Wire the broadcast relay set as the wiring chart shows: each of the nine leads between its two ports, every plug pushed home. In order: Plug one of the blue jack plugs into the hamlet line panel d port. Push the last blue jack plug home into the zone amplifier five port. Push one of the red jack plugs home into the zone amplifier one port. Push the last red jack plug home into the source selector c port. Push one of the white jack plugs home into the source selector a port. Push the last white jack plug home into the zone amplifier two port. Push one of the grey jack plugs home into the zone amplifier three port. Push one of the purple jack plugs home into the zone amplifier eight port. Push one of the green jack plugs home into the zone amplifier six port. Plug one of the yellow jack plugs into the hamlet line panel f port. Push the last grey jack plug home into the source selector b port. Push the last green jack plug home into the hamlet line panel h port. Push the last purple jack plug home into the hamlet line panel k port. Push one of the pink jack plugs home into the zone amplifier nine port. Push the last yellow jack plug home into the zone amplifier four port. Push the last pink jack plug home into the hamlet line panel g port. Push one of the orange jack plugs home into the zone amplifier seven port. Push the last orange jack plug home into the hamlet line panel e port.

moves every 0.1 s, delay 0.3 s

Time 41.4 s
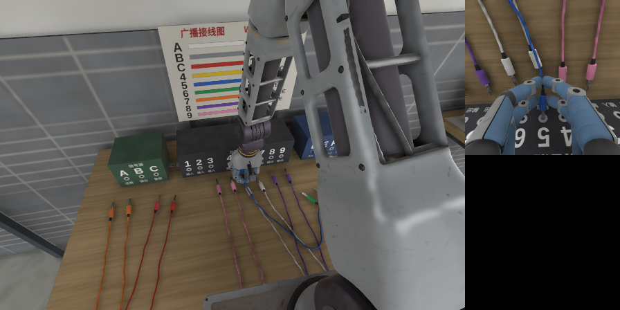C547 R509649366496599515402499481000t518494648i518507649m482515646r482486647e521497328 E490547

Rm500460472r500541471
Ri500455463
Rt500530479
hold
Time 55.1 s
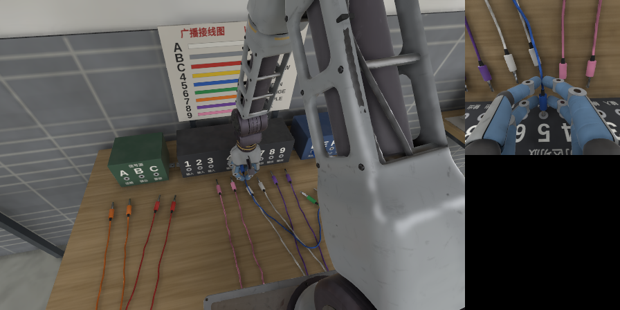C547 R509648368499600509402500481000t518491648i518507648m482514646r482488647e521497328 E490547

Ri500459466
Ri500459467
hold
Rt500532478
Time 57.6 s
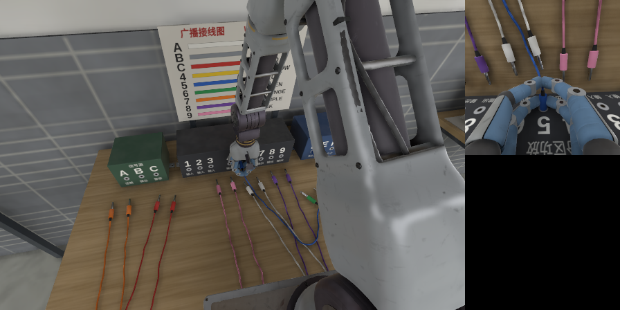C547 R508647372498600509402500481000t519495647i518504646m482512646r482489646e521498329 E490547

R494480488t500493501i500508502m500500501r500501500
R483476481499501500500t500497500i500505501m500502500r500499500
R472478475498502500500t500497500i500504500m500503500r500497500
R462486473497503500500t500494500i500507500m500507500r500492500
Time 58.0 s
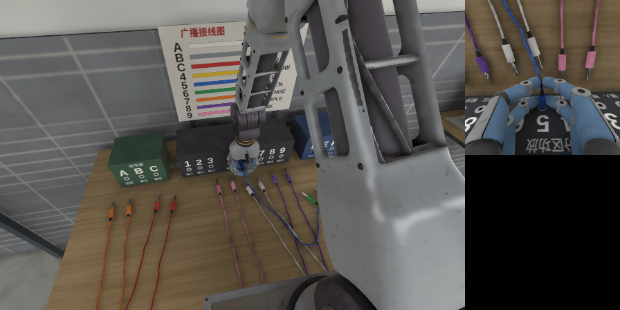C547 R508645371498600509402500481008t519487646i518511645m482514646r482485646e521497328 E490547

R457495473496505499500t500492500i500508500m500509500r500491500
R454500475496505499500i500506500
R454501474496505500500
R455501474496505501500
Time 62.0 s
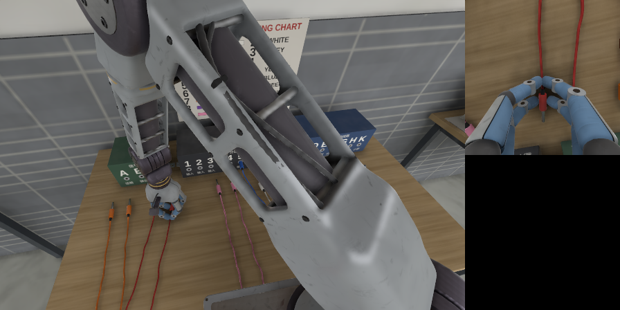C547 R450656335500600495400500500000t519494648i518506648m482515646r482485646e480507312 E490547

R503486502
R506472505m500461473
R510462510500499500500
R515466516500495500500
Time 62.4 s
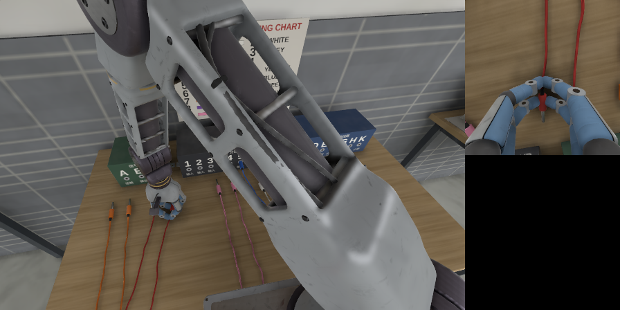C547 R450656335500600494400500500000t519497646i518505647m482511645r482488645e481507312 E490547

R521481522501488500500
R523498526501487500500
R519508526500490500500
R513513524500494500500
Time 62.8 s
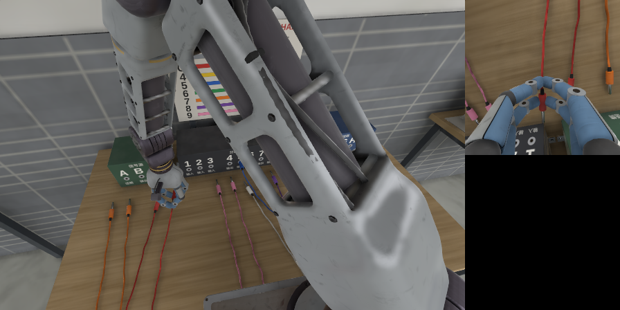C547 R454642339500600495400500497000t519497646i518505647m482511645r482488645e489498309 E490547

R509514520
R506511513
R502506506
hold
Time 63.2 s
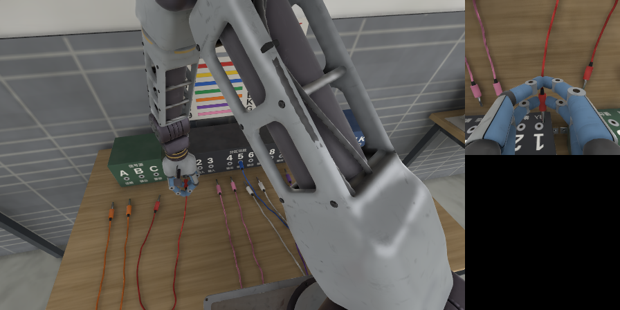C547 R462644350500600495402499482000t519497646i518505647m482511645r482488645e494500316 E490547

hold
hold
hold
hold
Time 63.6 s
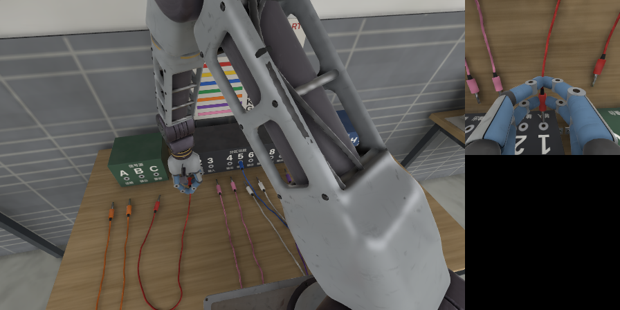C547 R464647353500600495402499482000t519497646i518505647m482511645r482488645e494503319 E490547

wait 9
R500500500501499499500
R500501500502499499500
R499501502
R499500505501500500500
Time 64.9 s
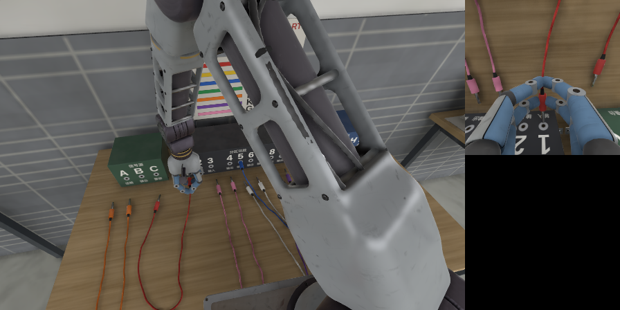C547 R464647353500600495402499482000t519497646i518505647m482511645r482488645e494502319 E490547

R499500508
R499500510
R498498512
R497497513
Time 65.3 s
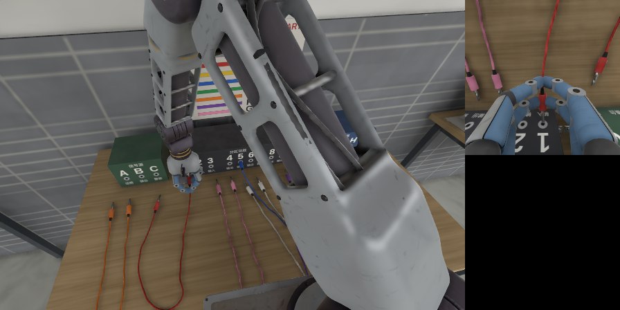C547 R463647355501600497402501481000t519497646i518505647m482511645r482488645e493503319 E490547

R497498515
R496498518
R497498515
R497498514
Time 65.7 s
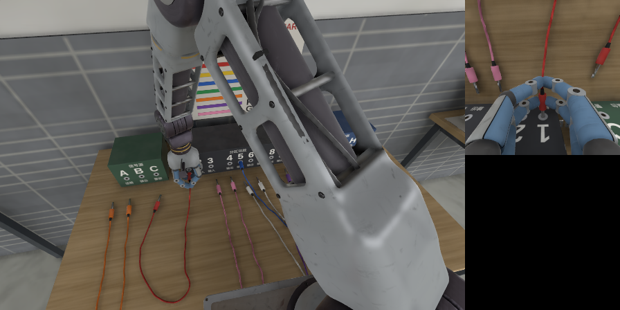C547 R462647360501600497402501481000t519497646i518505647m482511645r482488645e493504321 E490547

R498501510t499529480i500457466m500465476r500536476
R498502508t499530479i500456465m500464475r500537475
R499503501i500456464m500463474r500537474
R500503497
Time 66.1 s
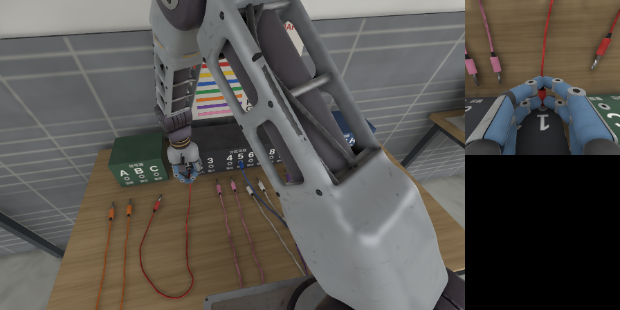C547 R462646364502600497402501481000t519497646i518505647m482509644r482491644e494505322 E490547

R501503496
hold
hold
R500500500500500500500
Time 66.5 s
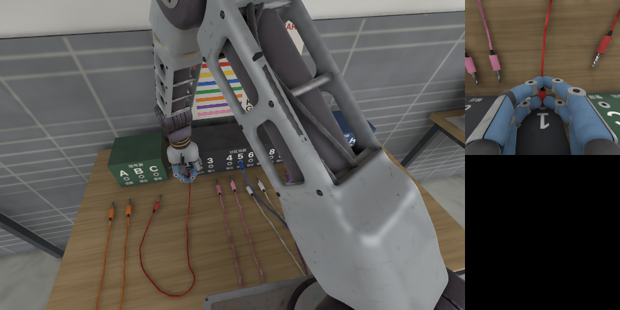C547 R461646364501600498402500481000t519497646i518505647m482509644r482490644e494505322 E490547

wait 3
Rt500529480i500458467m500465476r500536476
Rt500516489i500473482m500478487r500523487
Rt500496498i500498496m500498499r500503499
Rt500486500i500512499m500509502r500492502
Rt500487501i500513500m500511502r500490502
Rm500511502r500490502
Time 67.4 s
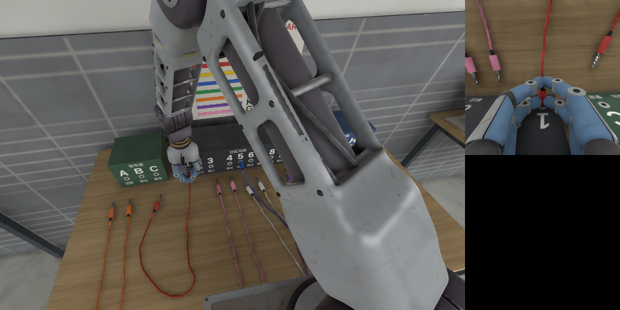C547 R462646364501600498402500481000t519496646i518506647m482509644r482490644e494505322 E490547

Rm500505501r500495501
Rr500499500
R500502498502500500500m500499500r500501500
R502506492506501501500
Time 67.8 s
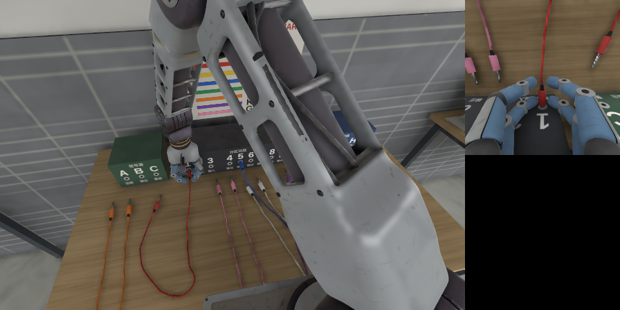C547 R462646363501600498402500481017t519483646i518516646m482518646r482482646e494505322 E490547

R502508489508501502500
R501505493506500502500
hold
hold
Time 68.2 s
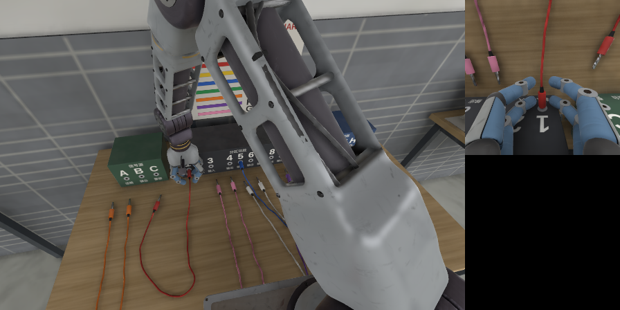C547 R462647362500600502402501481020t519482647i518518647m482519646r482481646e493504321 E490547

hold
R500499502501500500500
R500498504502500500500t500502500i500498500m500499500r500501500
Rt500505500i500495500m500495500r500505500
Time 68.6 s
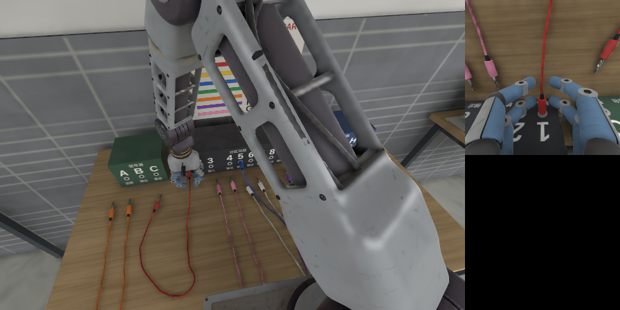C547 R462648361498600507402500481020t519482647i518518647m482518646r482482646e493503319 E490547

Rt500505500
Rt500505500i500495500m500495500r500505500
Rt500505500i500495500m500495500r500505500
Rt500505500i500495500m500495500r500501500
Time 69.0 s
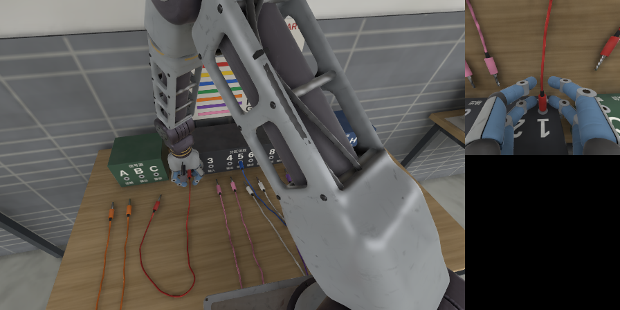C547 R462648362498600509402500481015t519485647i518516647m482516647r482484647e493503319 E490547

Rt500505500i500495500m500500499
Rt500505500i500495500m500500499
Rt500506500i500494500
R500499501t500507499i500493499
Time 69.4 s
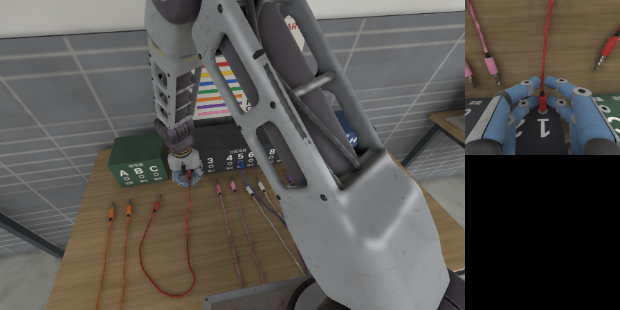C547 R462648362498600509402500481004t519491647i518510647m482513647r482486647e493503319 E490547

Rt500503499i500492499
R500499502t500511495i500486494m500490497r500511496
R500499503t500523487i500470482m500473487r500528486
R499499504t500533478i500458468m500460474r500541473
R498499506t500535476i500455464m500458470r500542470
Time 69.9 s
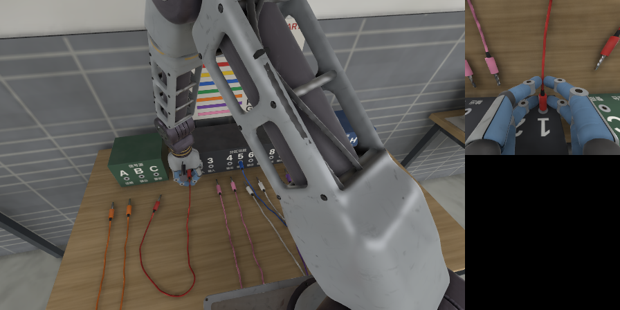C547 R462647362499600509402500481002t519492649i518509649m482514647r482486647e493503319 E490547

R498499508i500456465
R497499510501500501500i500459467m500458471
Rt500531479r500540471
hold
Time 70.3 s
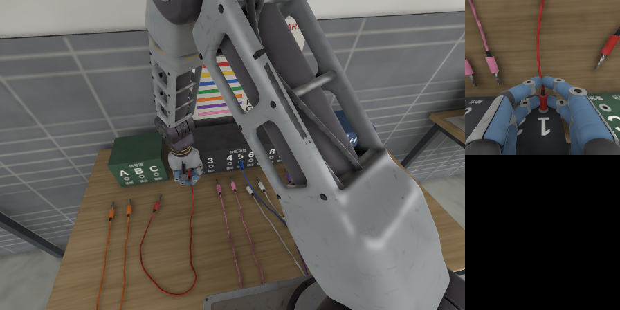C547 R462647362499600508402500481000t519495646i518504646m482513646r482490646e493503320 E490547

R499499502
R499499498
R499500498
hold
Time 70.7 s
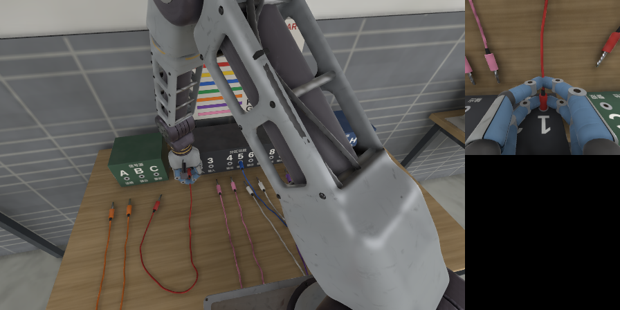C547 R462647364499600508402500481000t519495646i518505646m482513646r482490646e493504320 E490547

R500499499
hold
Rt500531479i500459468m500459472r500540472
Rt500522486i500470479m500468481r500531481
Rt500502496i500493494m500488495r500510495
R500498499t500488500i500511500m500503500r500495500
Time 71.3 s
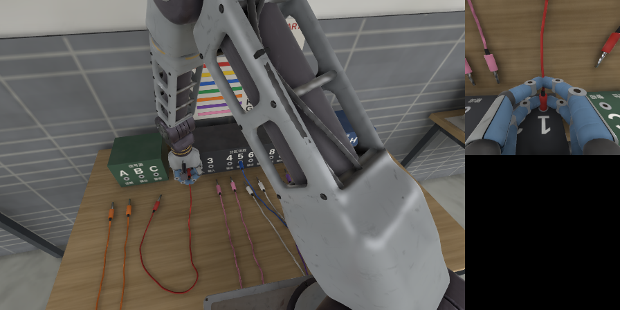C547 R462647363498600509402500481000t518495646i518505646m482512646r482490646e493503320 E490547

R500496498t500486501i500514501m500506501r500492501
R498489494t500486502i500516502m500506501r500492501
R496482489t500496501i500506501m500502501r500497501
R490477482499503500500t500498500i500503500m500502500r500498500
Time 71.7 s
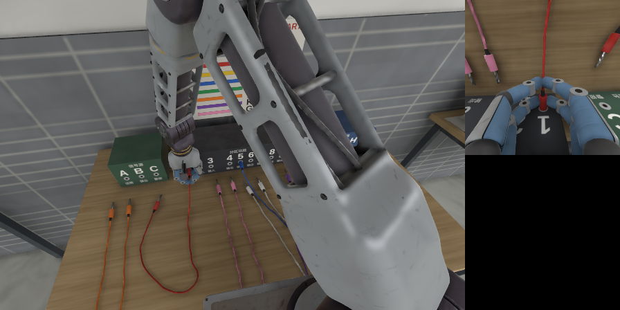C547 R462647363498600509402500481000t519493645i518506645m482513646r482488646e494503319 E490547

R483478476497506500500t500497500i500503500m500505500r500496500
R474486471495510500500t500495500i500505500m500506500r500494500
R469494470494513500500m500505500r500495500
R467499471493514500500
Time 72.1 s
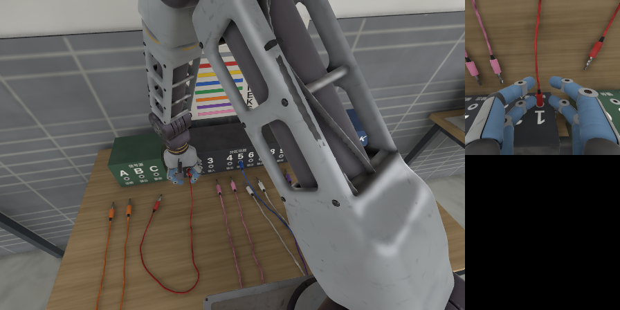C547 R460640358498600509401500483022t519481647i518519647m482518647r482482647e494498314 E490547

R467501471493514500500
R469507473494512500500
R473511477495510500500
R481514484
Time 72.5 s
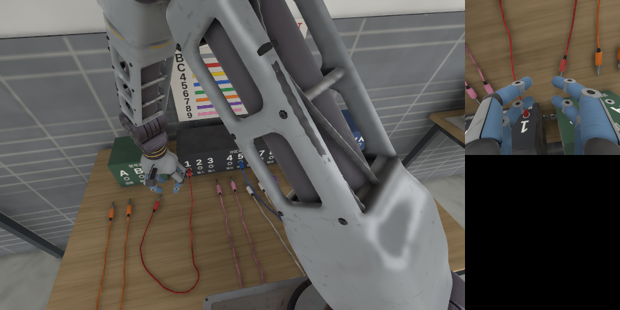C547 R448636346499600502400499500031t519476647i518523647m482523647r482476647e489497307 E490547

R488514489498502500500
R494509494
R498504498
hold
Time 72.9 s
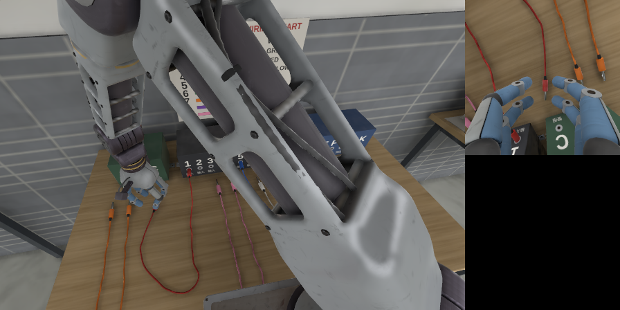C547 R436641336500600495401500515032t519476647i518524647m482524647r482476647e481501305 E490547

hold
hold
R500509503501500501500t500503500i500498500m500498500r500502500
R501518505501499501500
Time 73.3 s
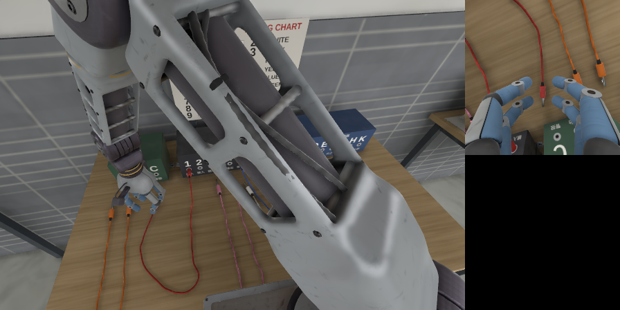C547 R435643334500600494401500515032t519476647i518524647m482524647r482476647e479503305 E490547

R501523504t500509498i500489497m500489497r500511497
R500523502t500502500i500498500m500498500r500501500
R500522501t500502499i500498499m500498499r500502499
R500519501t500498500i500502501m500502501r500498501
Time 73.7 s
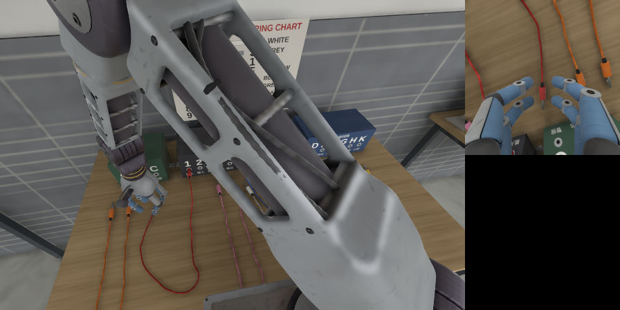C547 R435648335499600495401500514028t519479647i518522647m482522647r482478647e478505307 E490547

R500511500r500500501
hold
Rt500503500i500498500m500499501r500501501
Rt500504500i500495500m500497501r500503501
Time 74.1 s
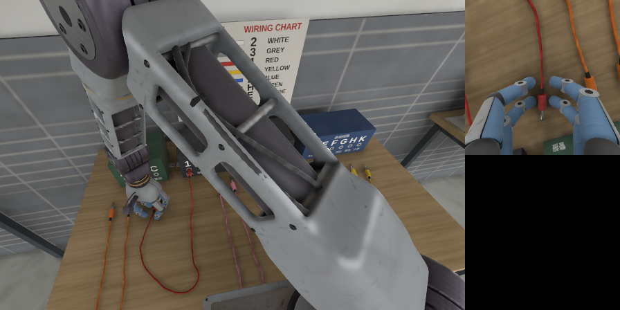C547 R435656336499600495401499514022t519481646i518519646m482518645r482481645e474512310 E490547

hold
Rt500504500i500496500m500496500
Rt500504500i500495500m500495500r500505500
Rm500495500
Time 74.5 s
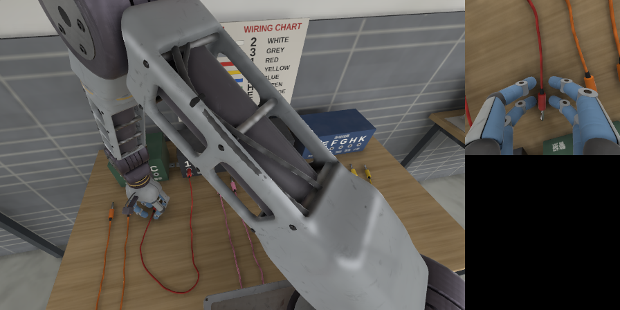C547 R435656336499600495401499514017t519484646i518517646m482518646r482482646e474512310 E490547

Rt500504500i500495500m500495500
Rt500504500i500495500m500495500r500504500
Ri500495500r500504500
Rt500504500i500495500m500495500r500499500
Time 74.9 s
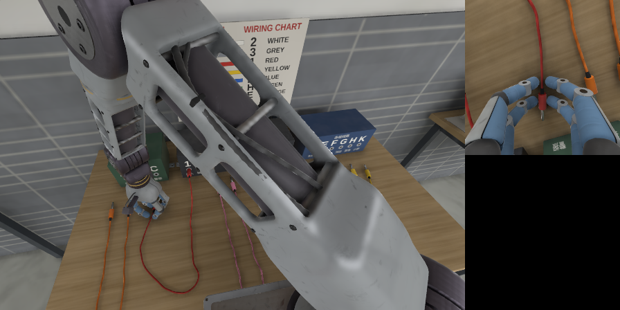C547 R435656336499600496401499514008t519488646i518512646m482514646r482485646e474511310 E490547

Rt500504500i500495500m500501500
Ri500497500m500501500r500499500
Rt500505500i500494500m500501500
Rt500505500r500499501
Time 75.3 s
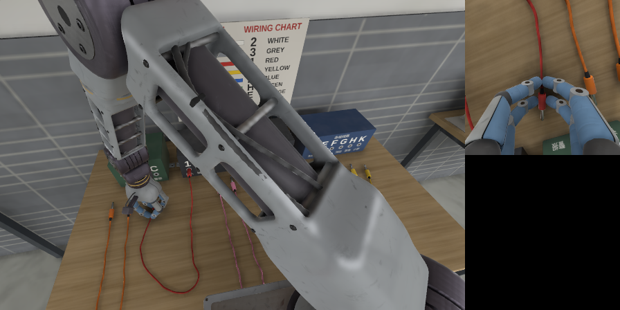C547 R435656336498600496401499514000t519492646i518507647m482512647r482485646e474511310 E490547

Rt500506500i500494499
Rt500507497i500489495m500492498r500507498
Rt500520489i500471483m500475488r500525489
Rt500530479i500458468m500461475r500539476
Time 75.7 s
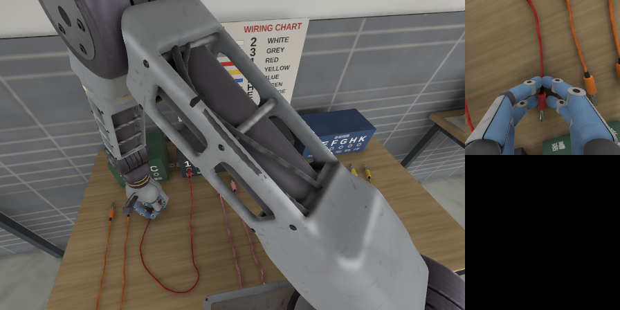C547 R435656336498600495401499514000t519494648i518506648m482513646r482485646e474511310 E490547

R501498500t500533476i500454462m500459470r500542471
R502487501t500532477i500454463r500541472
R501472503
R501462505500498500500m500460471
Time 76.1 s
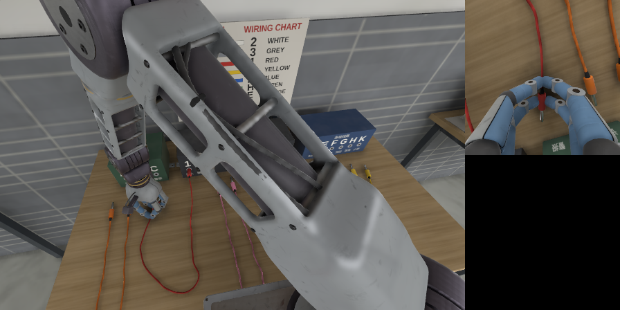C547 R435656336498600495401499514000t519496647i518506648m482510646r482487646e474512310 E490547

R501466506500494500500
R501479507500489500500
R500492507501485499500
R500499509501483499500
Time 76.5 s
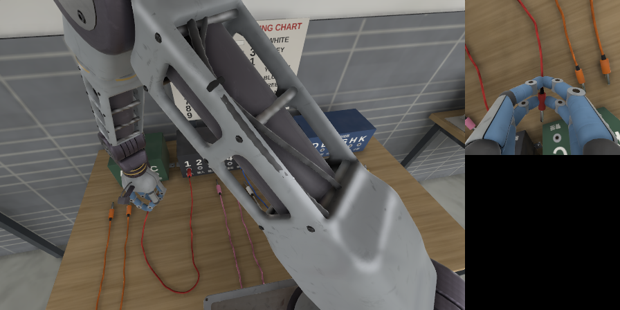C547 R435644337498600495401499512000t519497647i518506648m482510645r482487645e479505307 E490547

R499505511501485500500
R500509514500488500500
R499512515500493500500
R499514516500497500500
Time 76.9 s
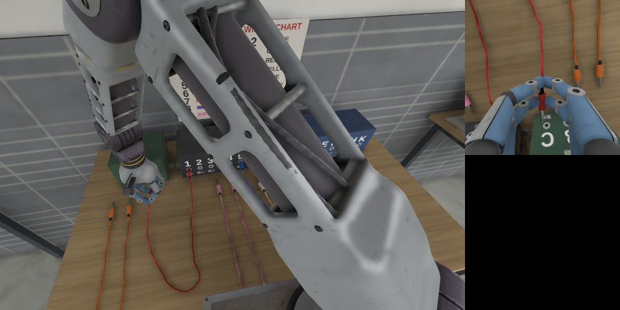C547 R436641341500600496400500490000t519497646i518506648m482510645r482487645e481503307 E490547

R499512512
R500506506
hold
R500500500
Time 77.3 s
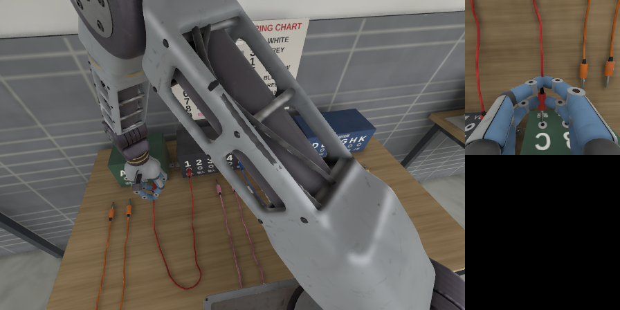C547 R435646347501600495402500481000t519497646i518506648m482510645r482487645e480508311 E490547

hold
R499502500502500500500
R499504501504499500500
R499504503504499501500
R499502505
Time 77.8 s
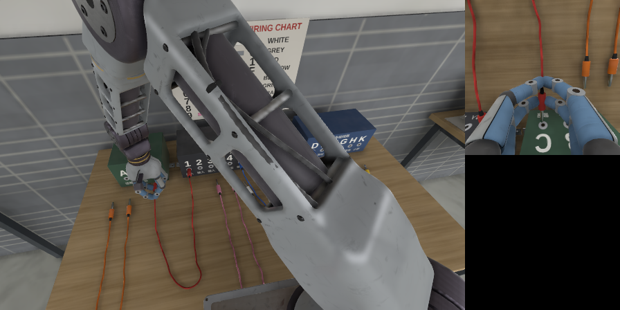C547 R435647348500600496402500481000t519497646i518506648m482510645r482487645e479509313 E490547

R499500506
R498500507
R498499506
R499498505
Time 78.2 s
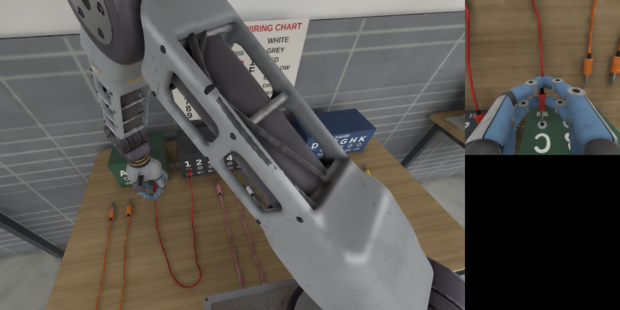C547 R435648349500600500402500480000t519497646i518506648m482510645r482487645e479509312 E490547

R500497503
R500498503
R499498505
R499498508
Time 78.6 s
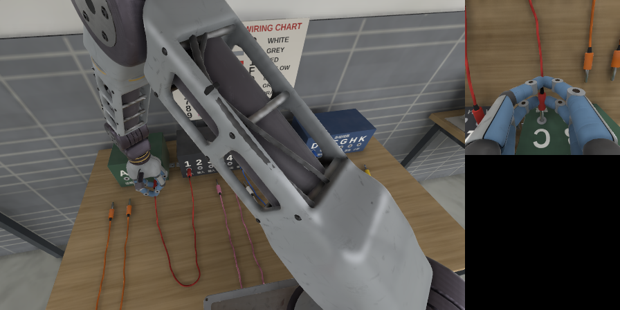C547 R434648352500600500402500480000t519497646i518506648m482510645r482487645e479510313 E490547

R498499512
R497499517
R497499517
R496499517
